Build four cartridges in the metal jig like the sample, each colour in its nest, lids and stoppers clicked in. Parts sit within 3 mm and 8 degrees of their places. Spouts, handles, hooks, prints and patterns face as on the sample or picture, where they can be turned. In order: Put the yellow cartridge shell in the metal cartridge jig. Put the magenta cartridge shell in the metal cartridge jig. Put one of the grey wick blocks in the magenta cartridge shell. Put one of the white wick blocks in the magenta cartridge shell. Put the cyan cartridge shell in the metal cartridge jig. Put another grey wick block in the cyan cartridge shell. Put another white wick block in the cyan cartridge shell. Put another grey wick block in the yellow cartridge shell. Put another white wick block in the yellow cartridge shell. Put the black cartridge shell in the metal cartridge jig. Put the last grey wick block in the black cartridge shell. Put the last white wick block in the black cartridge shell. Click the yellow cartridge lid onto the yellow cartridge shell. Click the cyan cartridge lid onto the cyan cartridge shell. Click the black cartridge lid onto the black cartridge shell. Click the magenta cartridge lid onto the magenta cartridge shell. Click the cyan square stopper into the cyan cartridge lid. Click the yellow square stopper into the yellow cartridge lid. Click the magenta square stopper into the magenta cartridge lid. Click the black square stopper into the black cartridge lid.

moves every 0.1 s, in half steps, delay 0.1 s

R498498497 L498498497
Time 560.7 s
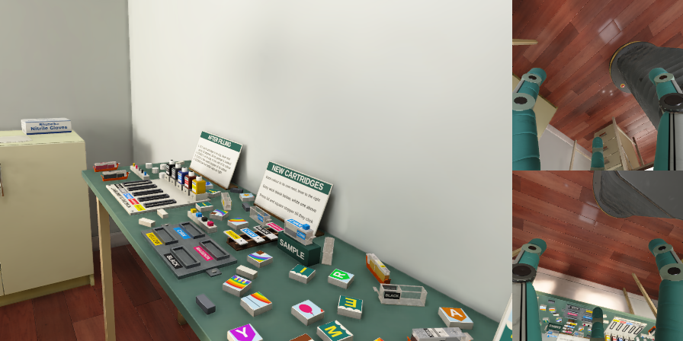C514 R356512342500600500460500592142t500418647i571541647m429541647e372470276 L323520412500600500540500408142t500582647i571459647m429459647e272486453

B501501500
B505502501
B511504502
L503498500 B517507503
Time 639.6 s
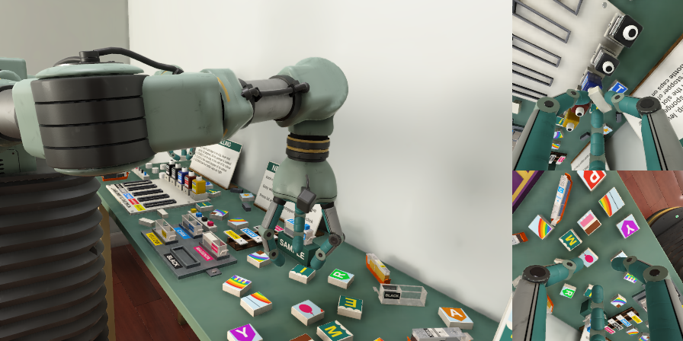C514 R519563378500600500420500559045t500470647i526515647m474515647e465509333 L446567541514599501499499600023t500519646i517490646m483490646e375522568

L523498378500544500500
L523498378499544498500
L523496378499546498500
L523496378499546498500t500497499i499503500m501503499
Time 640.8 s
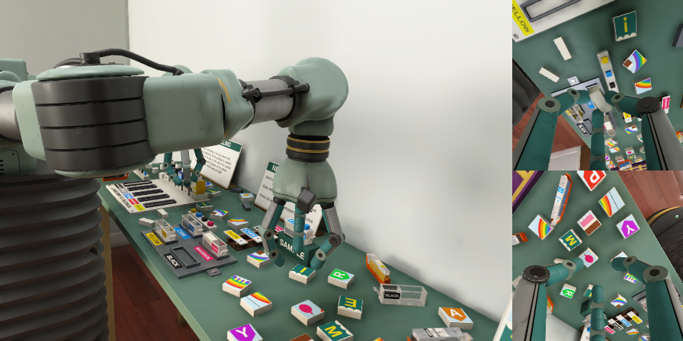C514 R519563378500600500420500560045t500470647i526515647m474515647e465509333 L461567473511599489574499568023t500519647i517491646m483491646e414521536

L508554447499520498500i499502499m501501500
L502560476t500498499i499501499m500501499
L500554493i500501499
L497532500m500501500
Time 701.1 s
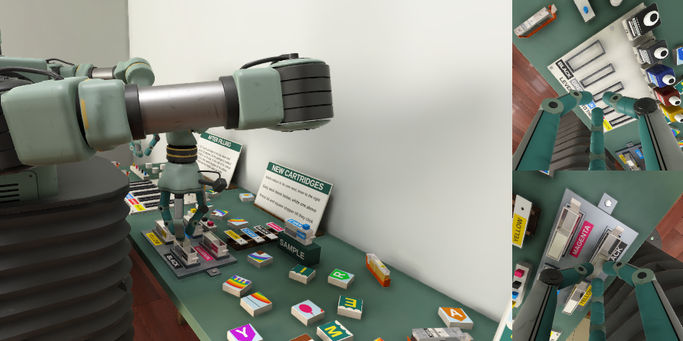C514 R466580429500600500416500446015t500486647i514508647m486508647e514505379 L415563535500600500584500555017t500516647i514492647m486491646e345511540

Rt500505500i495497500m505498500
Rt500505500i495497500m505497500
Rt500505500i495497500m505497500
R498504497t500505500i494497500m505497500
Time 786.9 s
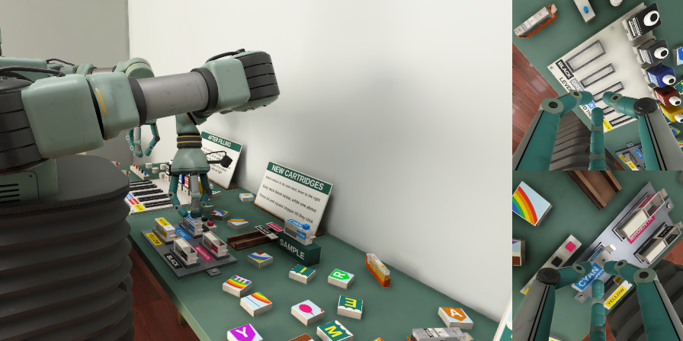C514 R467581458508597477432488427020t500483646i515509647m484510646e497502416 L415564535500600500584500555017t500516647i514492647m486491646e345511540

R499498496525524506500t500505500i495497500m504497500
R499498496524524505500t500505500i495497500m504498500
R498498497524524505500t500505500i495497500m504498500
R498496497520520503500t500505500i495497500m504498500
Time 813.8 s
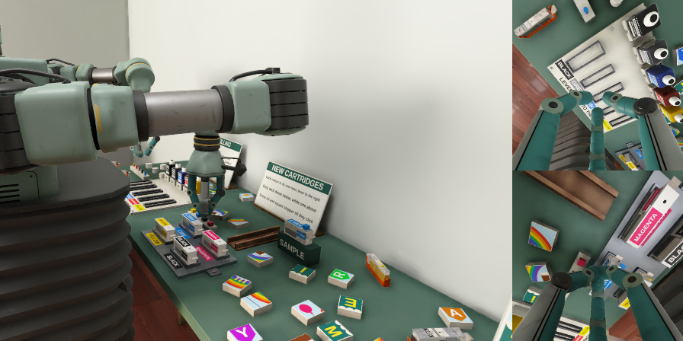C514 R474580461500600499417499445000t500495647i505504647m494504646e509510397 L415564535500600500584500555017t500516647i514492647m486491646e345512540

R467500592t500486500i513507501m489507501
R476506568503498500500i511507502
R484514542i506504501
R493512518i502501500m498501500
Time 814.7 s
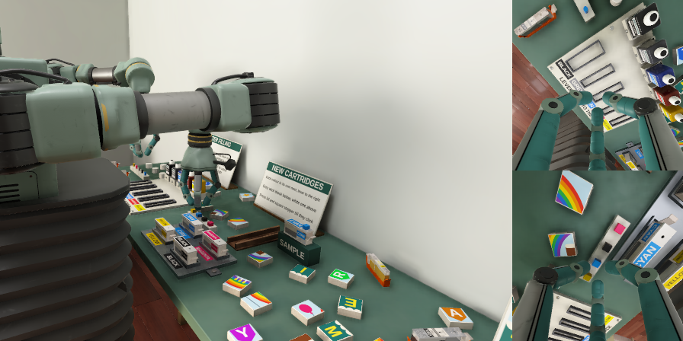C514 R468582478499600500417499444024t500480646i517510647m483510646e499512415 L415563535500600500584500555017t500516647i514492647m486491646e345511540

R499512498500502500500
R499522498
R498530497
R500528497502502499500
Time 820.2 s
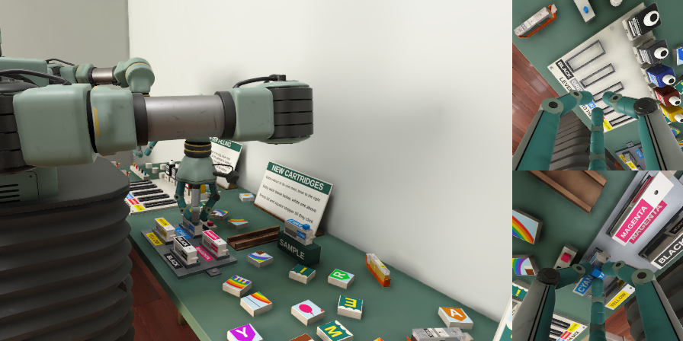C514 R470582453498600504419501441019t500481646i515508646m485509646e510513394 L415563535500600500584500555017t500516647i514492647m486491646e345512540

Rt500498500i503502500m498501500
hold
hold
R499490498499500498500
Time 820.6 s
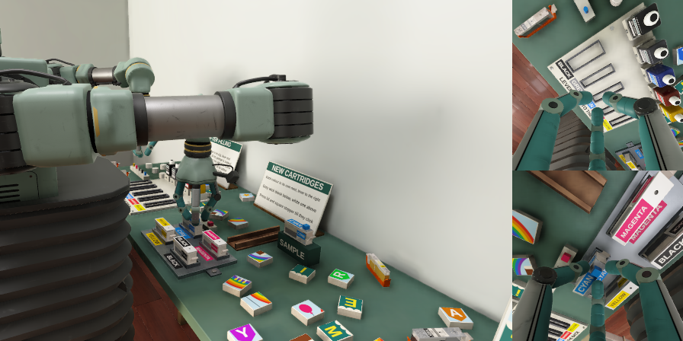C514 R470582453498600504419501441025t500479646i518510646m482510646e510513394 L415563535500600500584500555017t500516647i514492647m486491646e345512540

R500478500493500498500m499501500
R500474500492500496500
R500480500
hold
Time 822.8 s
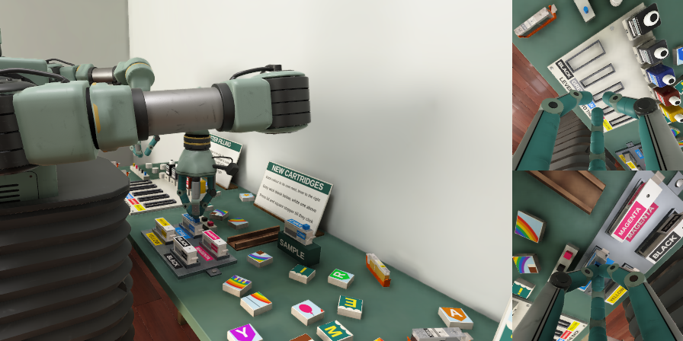C514 R470578454500600500419500441000t500493647i507505648m493505648e509509396 L415563535500600500584500555017t500516647i514492647m486491646e345512540

R499514498t500506497
R500520497
R500522497
R500528497
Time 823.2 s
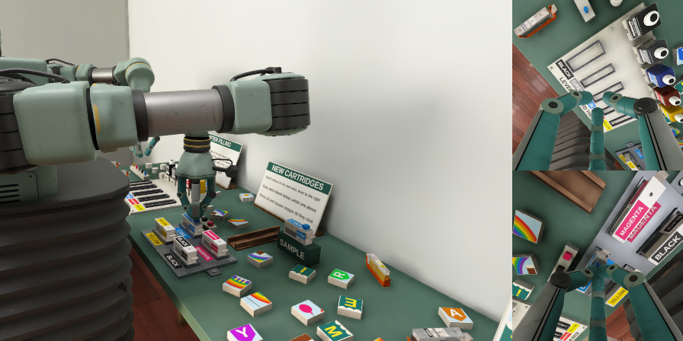C514 R470580454500600500419500441000t500493647i507504646m494504646e509510396 L415563535500600500584500555017t500516647i514492647m486491646e345511540

R502534496t500509496i490495495m509494495
R502534496t500516491i481489488m518489488
Rt500523486i473485480m526484480
hold
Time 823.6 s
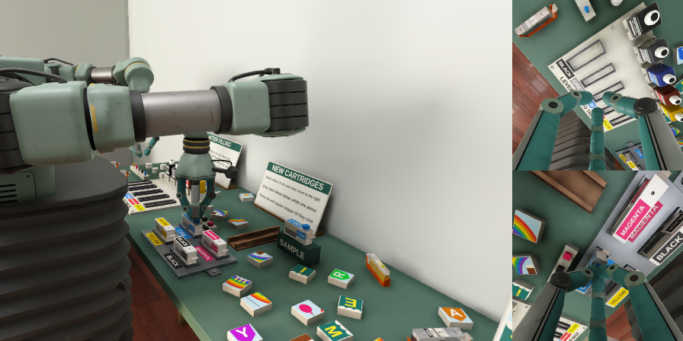C514 R470580454500600501419501441000t500494647i506503645m495504645e509511396 L414563535500600500584500555017t500516647i514492647m486491646e345511540

Rt500522486
R501532494
R501528494
R501512494
R500494497
R498484507
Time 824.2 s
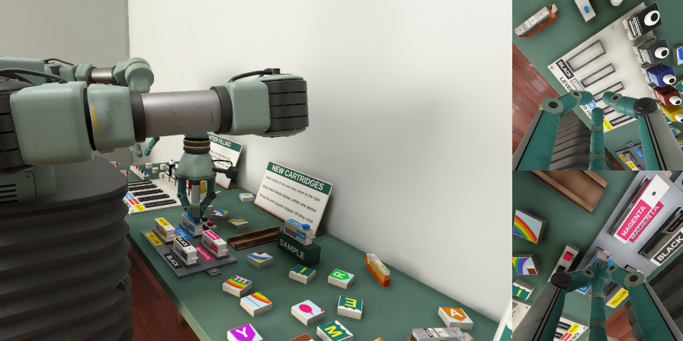C514 R470580454500600501419500441000t500495646i505503645m495504645e509511396 L415563535500600500584500555017t500516647i514492647m486491646e345512540

R494478525
R486482551500502500500
R482488576
R478496594500504500500
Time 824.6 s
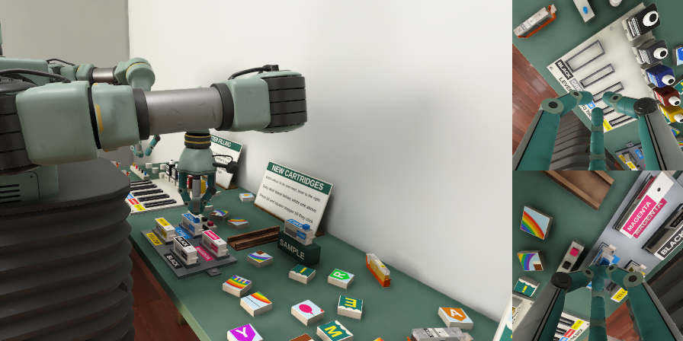C514 R469578458500600500419499441000t500494647i505503646m495503646e507509400 L415563535500600500584500555017t500516647i514492647m486491646e345512540

R477498602500504500500m525485480
R479502598502506499500t500514491i483490487m517490487
R480506587t500498497i499499496m501499496
R487516560t500486499i511507500m489507500
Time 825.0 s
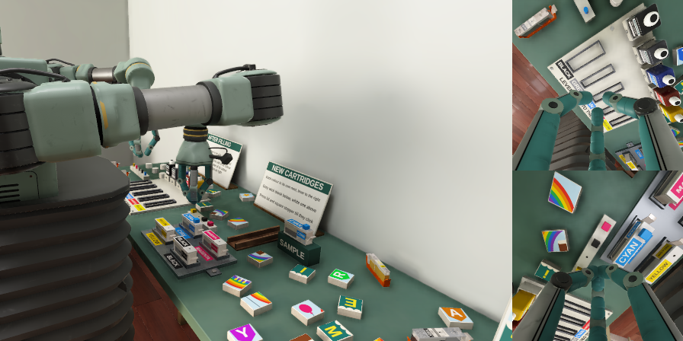C514 R465578476499600499418499443000t500494647i506503646m495503646e498509415 L415564535500600500584500555017t500516647i514492647m486491646e345511540

R492524533t500486500i512508501m487508501
R497520510m489507502
R498510501
hold
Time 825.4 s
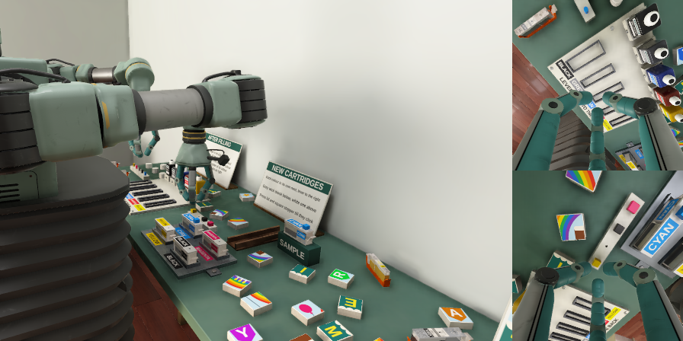C514 R463582485500600499417500444022t500480646i516510646m484510646e493512422 L415563535500600500584500555017t500516647i514492647m486491646e345511540

Rt500501500i500499500m500499500
Rt500501500i500499500
R500500497
R500510497
R498522497501502502500
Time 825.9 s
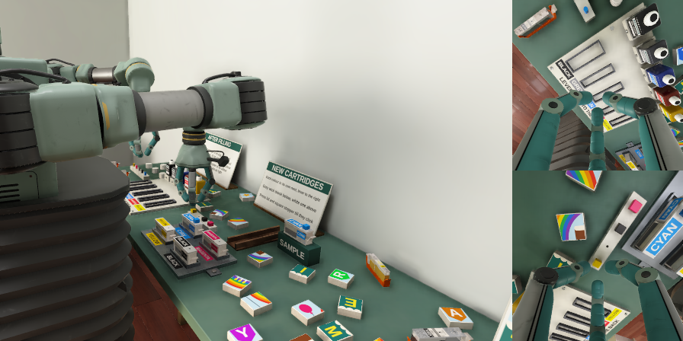C514 R463582485500600500417500444024t500480646i518510646m483510646e493513422 L415563535500600500584500555017t500516647i514492647m486491646e345511540

R498528497
R498528497
R500518497500500500500
R499510498
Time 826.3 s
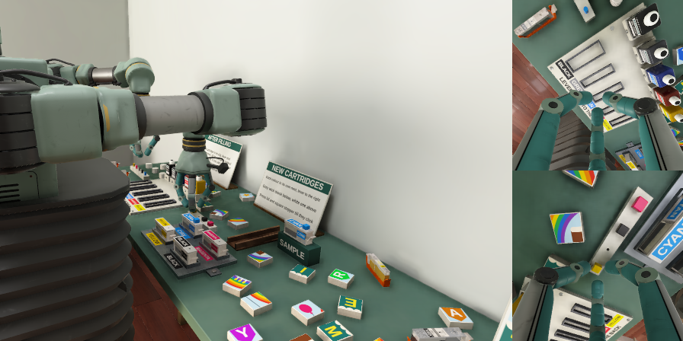C514 R463587485499600500417500445024t500480646i518510646m483510646e493516422 L415563535500600500584500555017t500516647i514492647m486491646e345511540

R499502498
hold
hold
Rt500504500i496498500m504498500
hold
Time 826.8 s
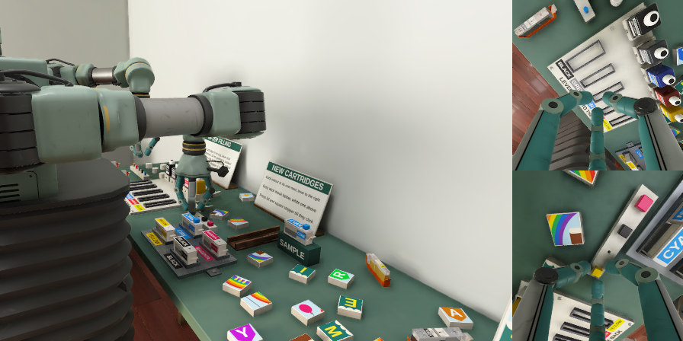C514 R463588485499600500417499445024t500480646i518510646m483510646e493517422 L415563535500600500584500555017t500516647i514492647m486491646e345511540

Rt500505500i496498500
Rt500501499i498499499m502499499
Rt500502499i496498498m503498498
Rt500501500i498499500m501500500
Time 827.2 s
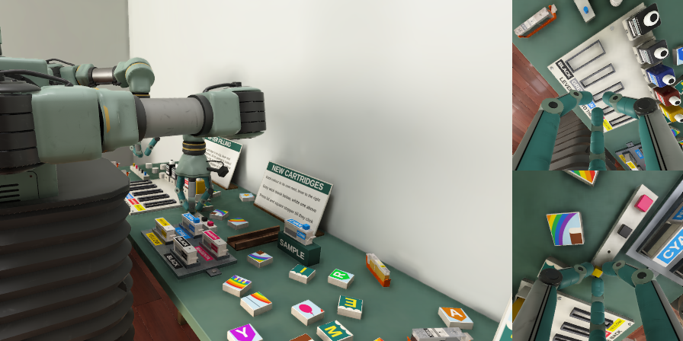C514 R463588485499600500417499445015t500485646i514508646m486508646e493517422 L415563535500600500584500555017t500516647i514492647m486491646e345511540

Rt500502499i497499499m502499499
hold
R499490496
R499480496t500501500m502499499
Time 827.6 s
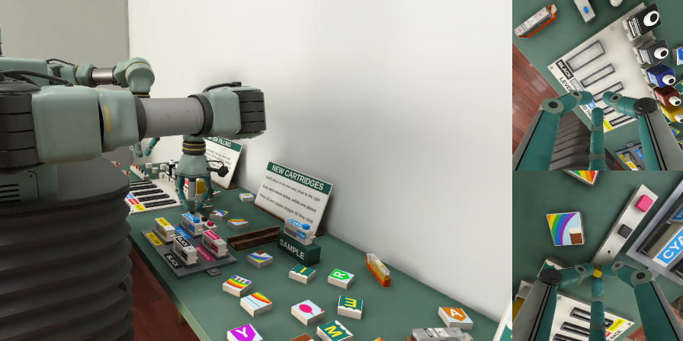C514 R463588485499600500417499445013t500486645i512507646m487507645e493517422 L415563535500600500584500555017t500516647i514492647m486491646e345511540

R500468497
R500462497
R499466498
hold
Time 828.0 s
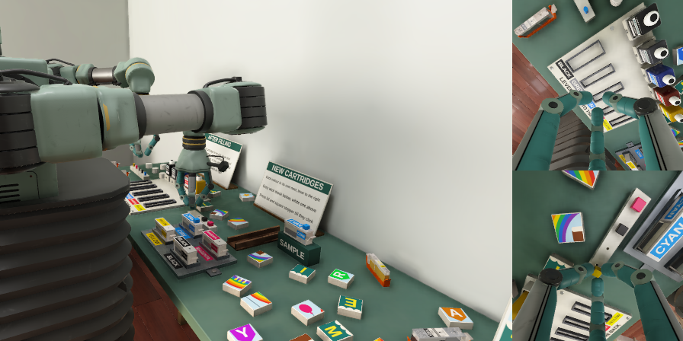C514 R463584485499600500417500445013t500486646i512507646m487507645e493514422 L415563535500600500584500555017t500516647i514492647m486491646e345511540

hold
Ri499498499
hold
hold
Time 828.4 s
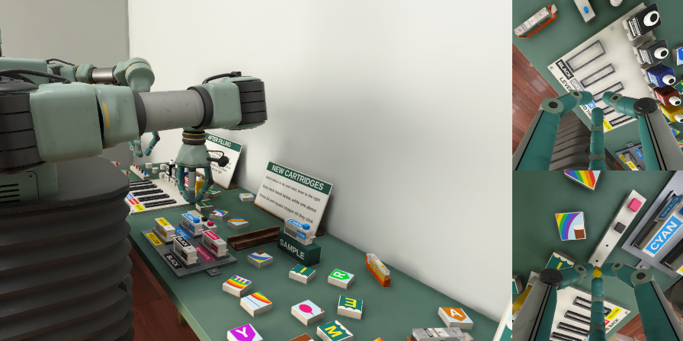C514 R463582485499600500417499445012t500486646i512507646m487507645e493512422 L415563535500600500584500555017t500516647i514492647m486491646e345511540

R499478496i498499499
R497462490
R494460462
R487476430500498500500
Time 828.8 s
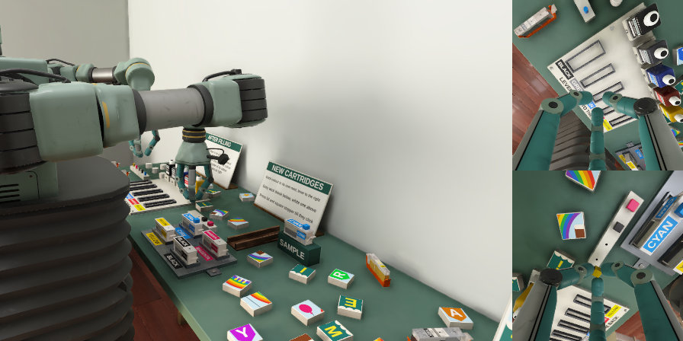C514 R463579485499600500417499445012t500486646i512507646m487507645e493510421 L415564535500600500584500555017t500516647i514492647m486491646e345511540

R483490400501498502500
R482496389501496502500
R479498386
R478498387500496503500
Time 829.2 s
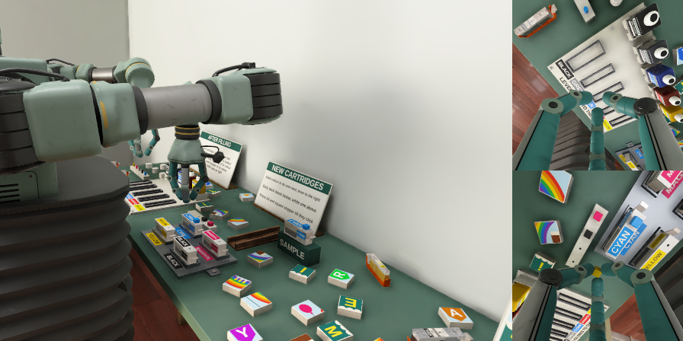C514 R460576470499600501417500444012t500486646i512507646m487507645e501508412 L415563535500600500584500555017t500516647i514492647m486491646e345511540

R479498391
R481498402
R485502424498498501500
R489506446
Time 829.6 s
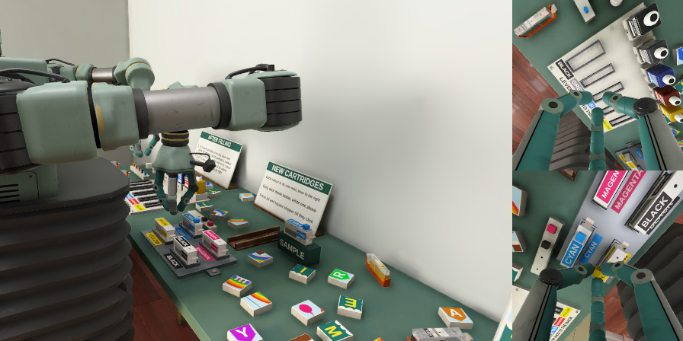C514 R457576451498600501418499443012t500486646i512507646m487507645e507509400 L415563535500600500584500555017t500516647i514492647m486491646e345512540

R496508471
R498504487
hold
Ri498500500
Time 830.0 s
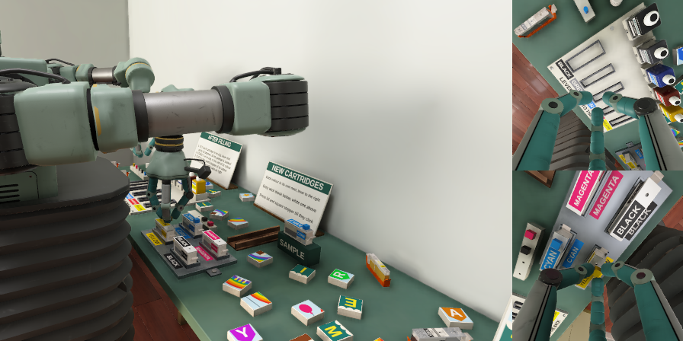C514 R456578444498600501419499442012t500486646i512507646m487507645e509510397 L415564535500600500584500555017t500516647i514492647m486491646e345512540

hold
hold
R500508497i498499499
R499518498500498500500m502499500
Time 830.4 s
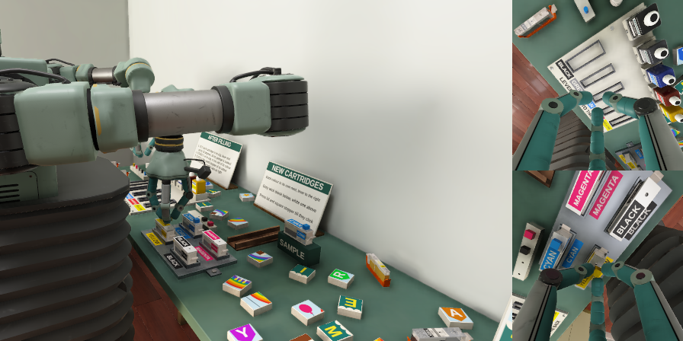C514 R455578444498600501419498442013t500486646i512507646m487507645e509510397 L415563535500600500584500555017t500516647i514492647m486491646e345512540

R499522498
R500516500
R500508497m502499499
R500504497
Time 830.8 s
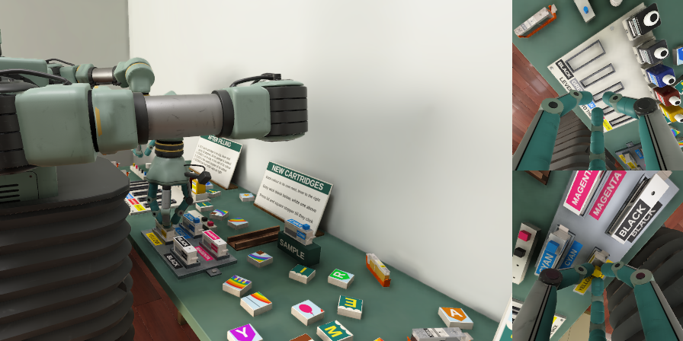C514 R456581444498600500419498441012t500486646i512507646m487507646e509512397 L415563535500600500584500555017t500516647i514492647m486491646e345512540

hold
hold
Rm503499499
R499498496
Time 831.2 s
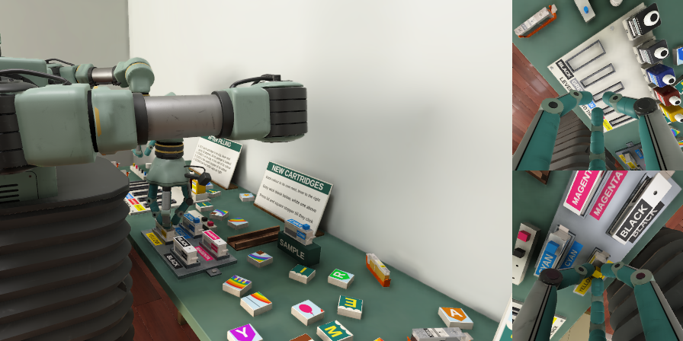C514 R456581444498600501419498441012t500486646i512507646m487507646e509513397 L415563535500600500584500555017t500516647i514492647m486491646e345512540

R499492496
R499484496
R500484497
hold
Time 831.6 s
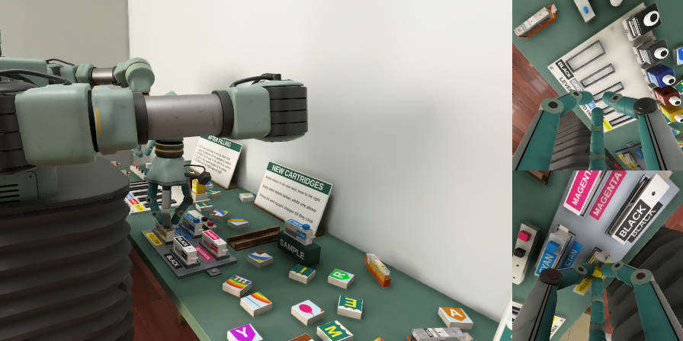C514 R456581444498600500419498441012t500486646i512507646m487507646e509512397 L415564535500600500584500555017t500516647i514492647m486491646e345512540

hold
hold
R499498498502498503500
R500498497504498505500i499498499
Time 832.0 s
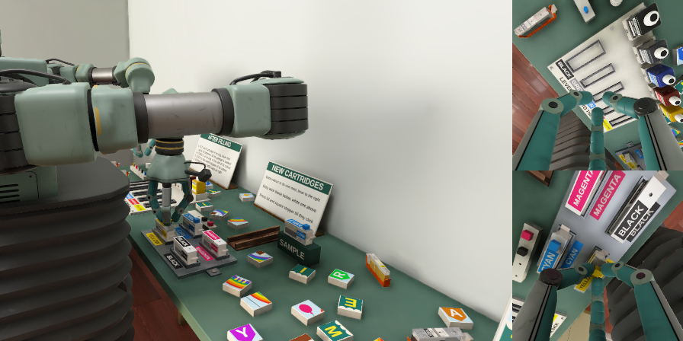C514 R456579444498600500419498441012t500486646i512507646m487507646e509511397 L415563535500600500584500555017t500516647i514492647m486491646e345512540

R500498497503498508500
R500498497503498508500
R499502498503498508500i498499499
R499506498503498508500
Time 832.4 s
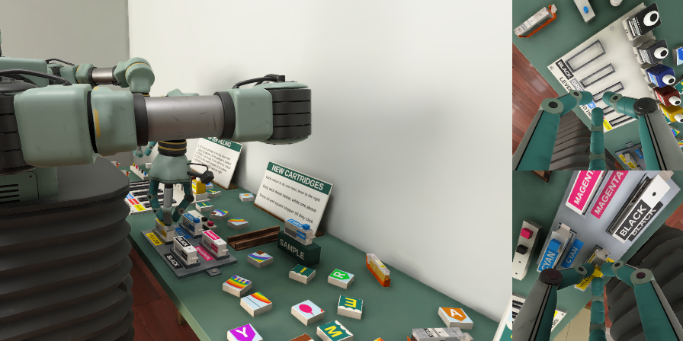C514 R456579444493600502420496440012t500486646i513506646m488507646e510513395 L415563535500600500584500555017t500516647i514492647m486491646e345512540

R499510498
R500510497
R499508496
hold
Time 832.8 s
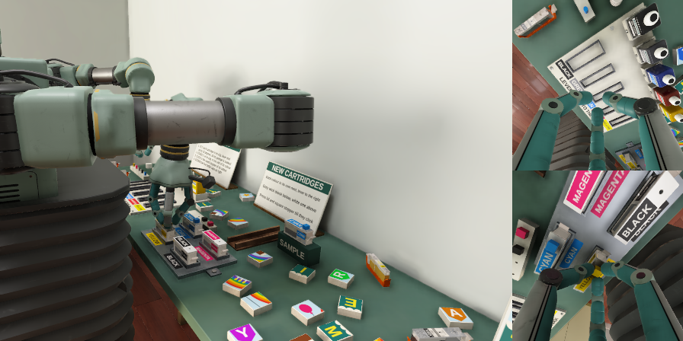C514 R456581444490599503421494439012t500486646i513507646m488507646e511515393 L415563535500600500584500555017t500516647i514492647m486491646e345512540

hold
hold
Ri498500500m502499499
Rt500501500i499500500m501500500
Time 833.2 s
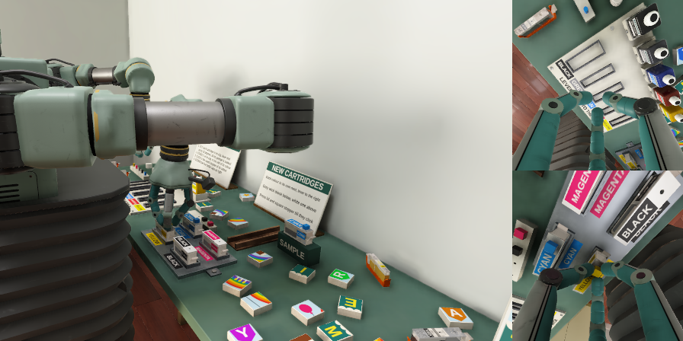C514 R456582444490599503421494439012t500486646i513507646m488507646e511516393 L415563535500600500584500555017t500516647i514492647m486491646e345512540

Rt500499500i501500500m499500500
Rt500498500i502501500m498501500
Rt500496500i503502500m497502500
Rt500495500i504502500m496502500
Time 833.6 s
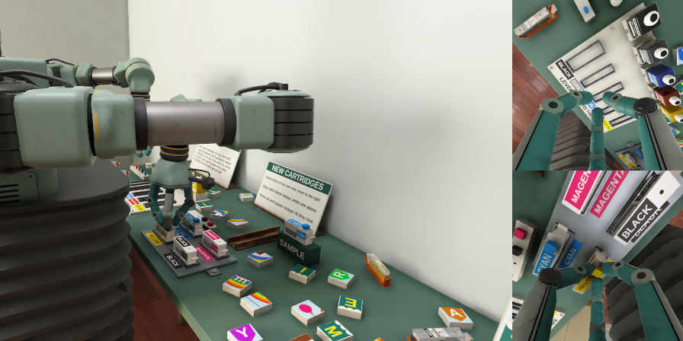C514 R456582444490599503421494439015t500484646i514507646m486508646e511516393 L415563535500600500584500555017t500516647i514492647m486491646e345512540

Ri504502500m496502500
Rt500497500i503502500m497502500
hold
Rm499501501
hold
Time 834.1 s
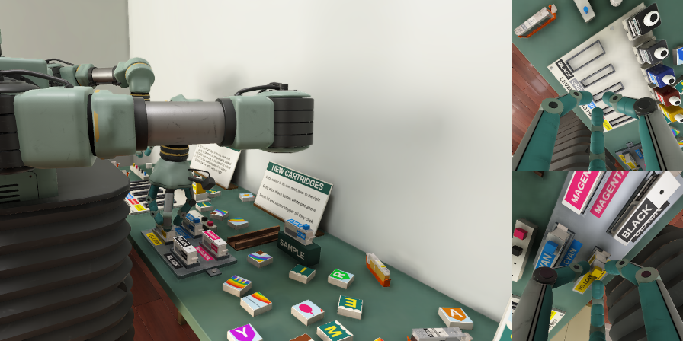C514 R456582444490599503421494439025t500479646i518510646m482510646e511516393 L415563535500600500584500555017t500516647i514492647m486491646e345512540

R499494498499498496500
R499488498498500494500t500503501i497499501m503498500
R499484498497500490500t500504501i496498501m504498500
R499484498497500490500t500499500i499500500m501499499
R499484498497500490500t500503499i496497498m505497498
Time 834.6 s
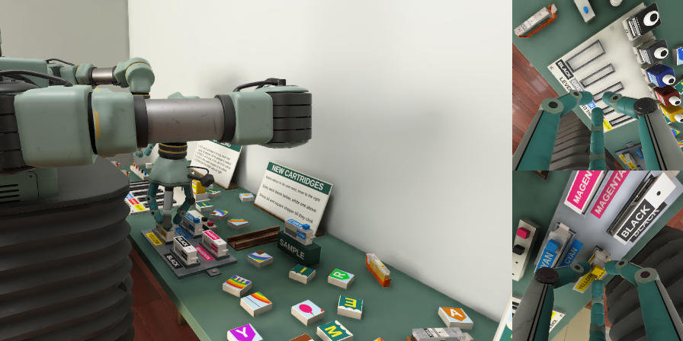C514 R456580444494600502421496439022t500481647i517510647m484510647e510514395 L415563535500600500584500555017t500516647i514492647m486491646e345512540

R499486498497500492500t500502500i499499500m501499500
R499488498498500494500
hold
hold
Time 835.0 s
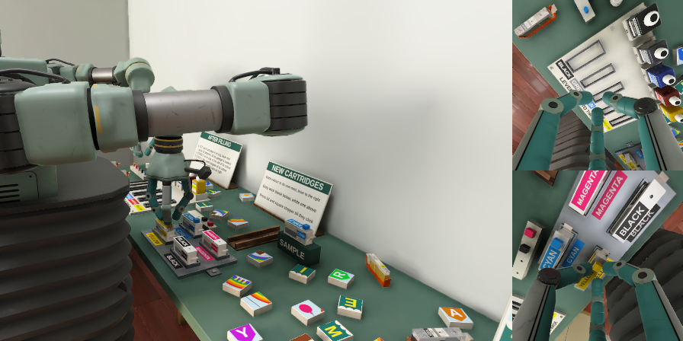C514 R456578444499600500421499439017t500483647i515508647m486508646e508510398 L415563535500600500584500555017t500516647i514492647m486491646e345512540

hold
Rt500505500i495498500m504498500
Ri495497500
Rt500506500i494497500m505498500
Rt500506500i494497500m505497500
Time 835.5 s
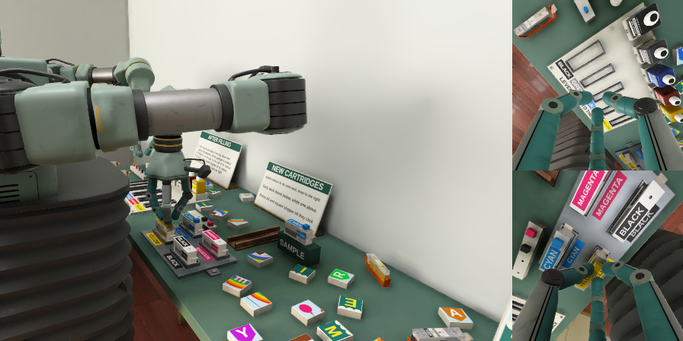C514 R456578444500600500421500439011t500487647i512507647m488507647e508509398 L415563535500600500584500555017t500516647i514492647m486491646e345512540

Rt500505500i494497500m505497500
Rt500506500i494497499m505497500
R500500497m505497500
R500506497t500505497i493496496m506497497
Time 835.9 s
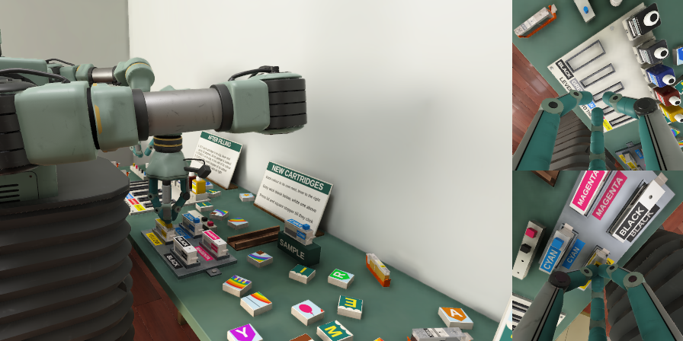C514 R456578444500600500421500439001t500492647i507504648m492505647e508509398 L415563535500600500584500555017t500516647i514492647m486491646e345512540

R500514497t500506497i493495496m506496496
R500520497
R499522498m506496497
R500528497i493496497
